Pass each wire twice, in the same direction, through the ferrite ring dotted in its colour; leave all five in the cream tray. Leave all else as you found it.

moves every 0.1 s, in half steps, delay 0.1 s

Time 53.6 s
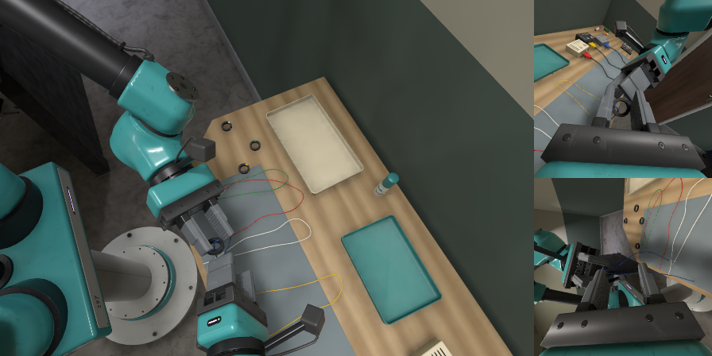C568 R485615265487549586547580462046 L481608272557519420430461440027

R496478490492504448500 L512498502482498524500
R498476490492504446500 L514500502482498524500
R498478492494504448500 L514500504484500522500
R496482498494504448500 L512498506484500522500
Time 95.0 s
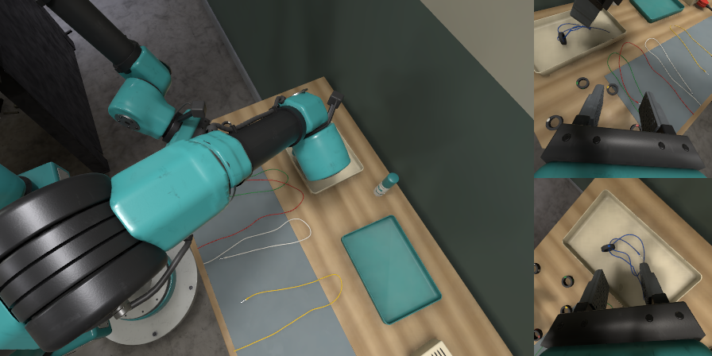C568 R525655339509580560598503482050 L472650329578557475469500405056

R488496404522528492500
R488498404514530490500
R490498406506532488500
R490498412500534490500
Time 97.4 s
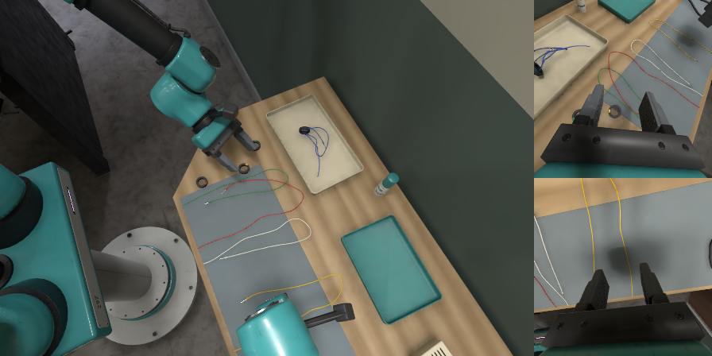C568 R508655242510599502543498410050 L486652327566556450439500421056

hold
hold
R500504500500500500469 L500504500502500500485
R498522498498496502500 L500526502
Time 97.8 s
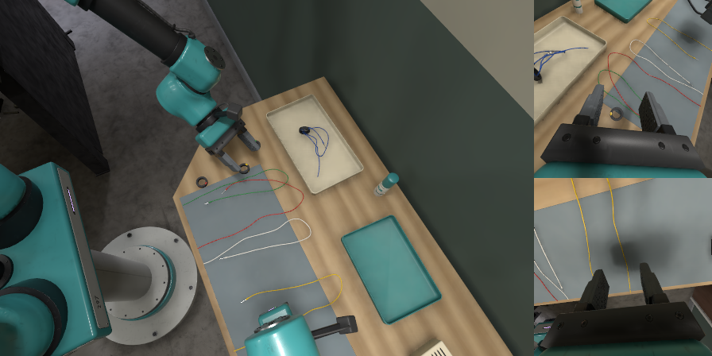C568 R507655240506600503542500409050 L486652327565557449438500422056

R496542496498492502500 L500548504500500500500
R496550496498492504500 L500556506
R494550494498492504500 L500556504
R494548496498492504500 L500546502
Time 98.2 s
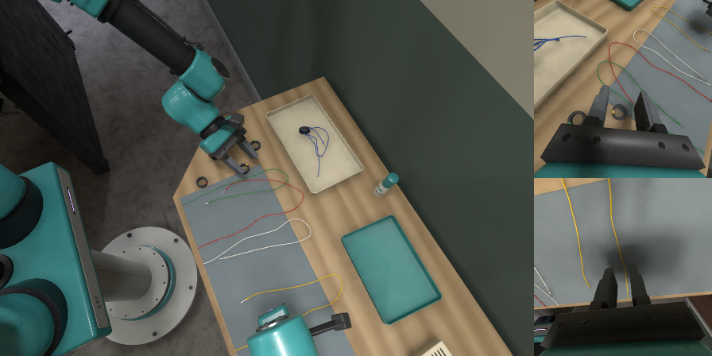C568 R506664239503600502547500412019 L486662328565557449438501422041

R496544496498494502500 L498532502
R498534498 L498516502
R500524498 L500504500
R500512500
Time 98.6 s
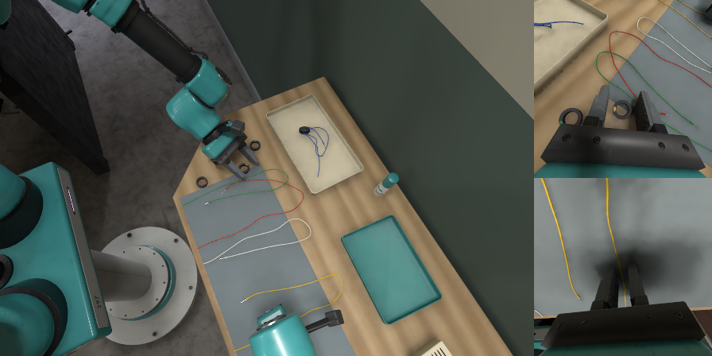C568 R505672239502600501550500413019 L486668328565557449438501422041

R500502500 L500500500500500500460
hold
R500500500
hold
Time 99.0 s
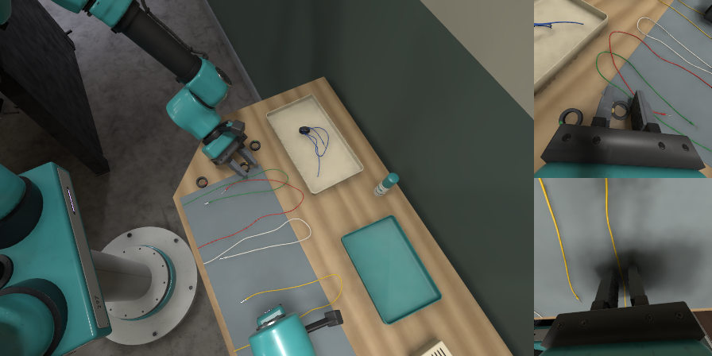C568 R505672239502600501550500413019 L486668328565557449438500422028

hold
R500502500 L496500502500500500513
R500504500500500500481 L494502506500500502490
R500506500 L496502504500500502490
L500500502500500500469
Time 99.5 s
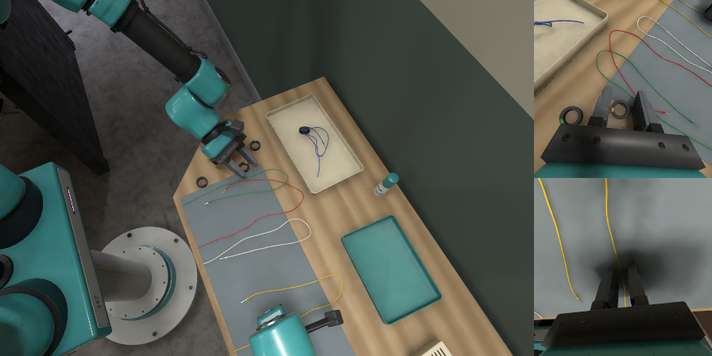C568 R505672239502600501550500413018 L485669329564557449438500422031

hold
hold
hold
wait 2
R506490504504506482500 L502476492496500502500
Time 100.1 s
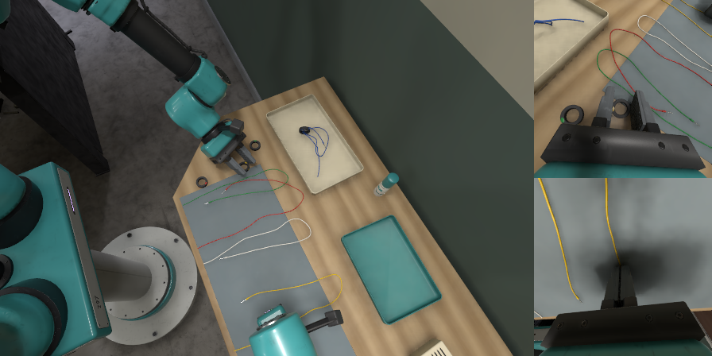C568 R505672239502600501550500413001 L485669329564557449438500422027

R512474506508512464500 L504452482492498504500
R514470508514516458500 L506454462484498506500
R516478508520518460500 L510472446476496510500
R514484508522514466500 L510480446474496510500
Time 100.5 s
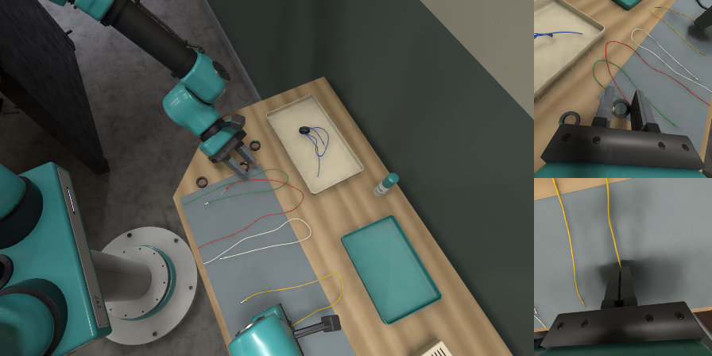C568 R507668240523597506543495410001 L486661325563556446439493421027

R510488508520508476500 L508488456480498508500
R508488508520506480500 L506492462482498508500
R508486510526506480500 L508490456480498510500
R510484514536508484500 L510488444474498512500
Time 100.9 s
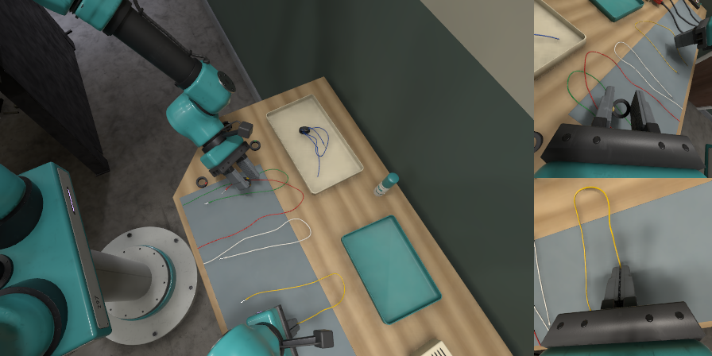C568 R510665241544588518535502406001 L488658314561551439442476422027

R514480516544508486500 L512486434470498514500
R514478518546502490500 L512486436470498514500
R514478520544498494500 L510486438472500514500
R518474524546494498500 L512486436472500516500
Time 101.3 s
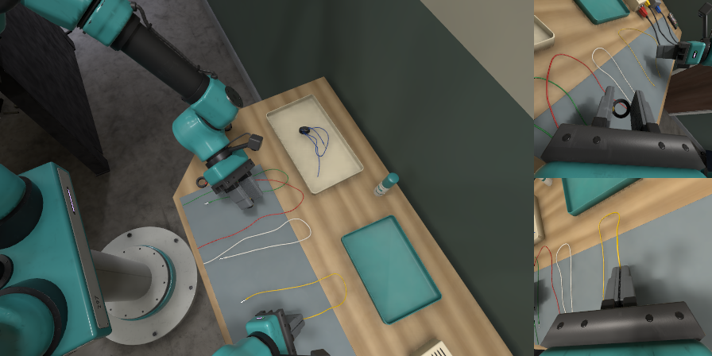C568 R513661245554574541532527409001 L490655301557543430447454429027

R520470528548490502500 L514484432470500516500
R520468530548484508500 L512484432470500518500
R522466532546478512500 L512482430470502518500
R520466532540474516500 L512484430472502518500
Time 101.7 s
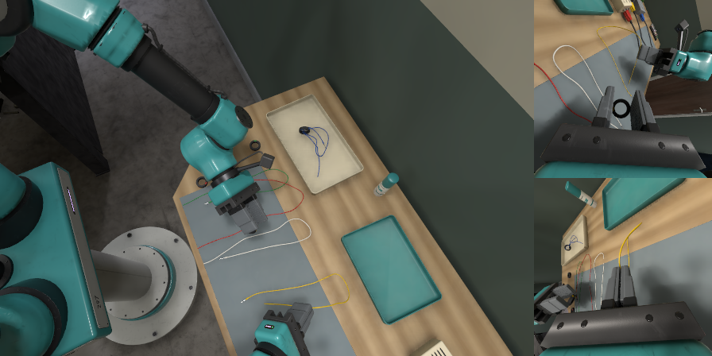C568 R517655251548555568537558427001 L493652286552534421455433441027

R518468530534470518500 L512484430472504520500
R518468530526466522500 L512484430472504520500
R518468530520462528500 L514484430472504520500
R516470528512462530500 L512484430472506520500
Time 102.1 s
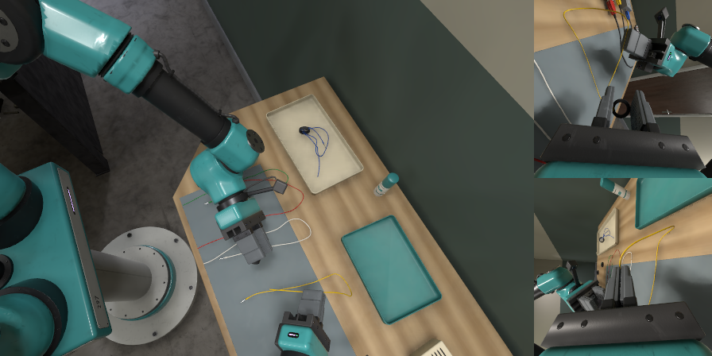C568 R521647258523539589541579455001 L496648270545523414465416459027

R514474526504460530500 L512486436474506518500
R514474522496462530500 L506492464486504510500
R514476520490464530500
R512480518484468526500
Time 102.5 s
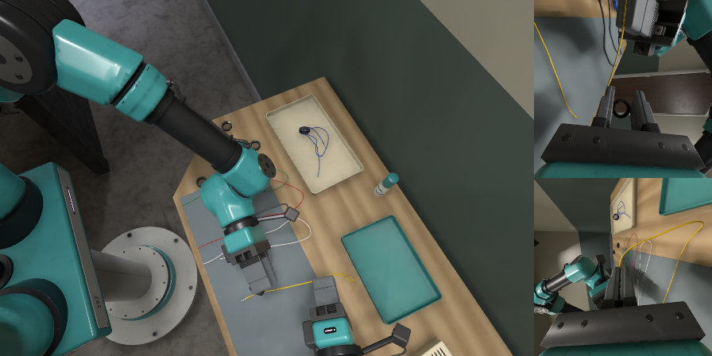C568 R524641263487537592532589468000 L498645258540514409475407475027

R510484516482474520500
R506488510486484514500
R504494506492490508500
hold
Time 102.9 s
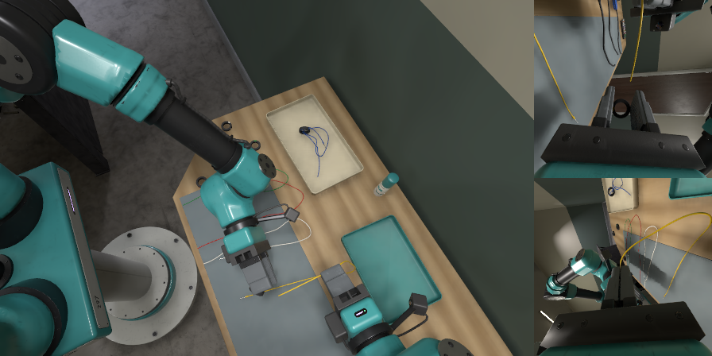C568 R527637266463543582524590463000 L498645258540514409475407475027

hold
hold
R500502502
R496508512
